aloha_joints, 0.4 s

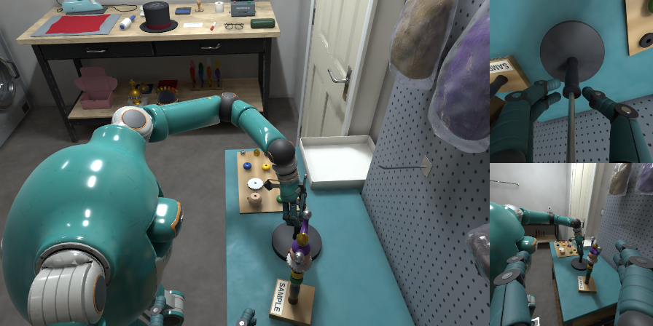R joints 15 45 61 127 -43 89 -120, 266 -306 410, 32 95 -7, 94 -31 13, 126, tips 0 -75 146, 12 74 147, -12 74 147. L joints 81 54 -60 107 -109 80 128, 516 111 130, 26 -15 -95, 52 86 0, 31, tips 0 25 145, 12 -24 146, -12 -24 146. Torso joints 456. Base. Camera 323 -564 934, 4 76 -65, 100 -6 -1
[1.407, 0.947, -1.043, 1.874, -1.897, 1.402, 2.233, 0.25, 0.000, 0.025, 0.145, 0.012, -0.024, 0.146, -0.012, -0.024, 0.146, 0.267, 0.792, 1.071, 2.212, -0.747, 1.559, -2.097, 1.00, 0.000, -0.075, 0.146, 0.012, 0.074, 0.147, -0.012, 0.074, 0.147, 0.456, 0.000, 0.000, 0.000]

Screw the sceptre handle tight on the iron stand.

[1.417, 0.907, -1.045, 1.887, -1.971, 1.487, 2.541, 0.06, 0.000, 0.019, 0.145, 0.012, -0.017, 0.146, -0.012, -0.017, 0.146, 0.267, 0.792, 1.071, 2.213, -0.746, 1.558, -2.096, 1.00, 0.000, -0.075, 0.146, 0.012, 0.074, 0.147, -0.012, 0.074, 0.147, 0.456, 0.000, 0.000, 0.000]
